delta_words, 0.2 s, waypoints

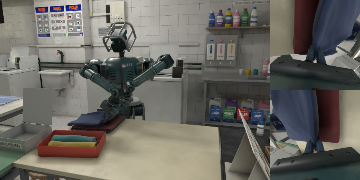R -208 503 1416, -47 87 16, 82 50 -28, 10. L -141 505 1598, -47 87 15, -83 -50 26, 11. Base. Camera 1397, 0 22 98, 100 2 0

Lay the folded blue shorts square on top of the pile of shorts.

R right 3 down 2 near 1 close 4 L right 3 down 2 close 5 B500500500
